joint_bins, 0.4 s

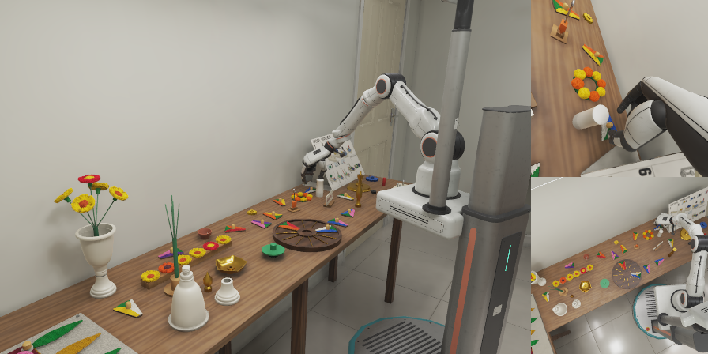R joints 6 51 84 -109 -40 68, 775 33 63, 22 -11 -97, 45 89 0, 28, tips 21 33 176, 22 102 178, 9 62 106, -14 57 94, -30 56 85. Torso joints 578. Base. Camera -822 1272 681, 82 -49 -29, -51 -86 1

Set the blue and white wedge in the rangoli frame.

129 138 120 130 129 124 42 128 131 128 127 126 128 128 128 128 128 128 128 128 128 128 128 128 128 128
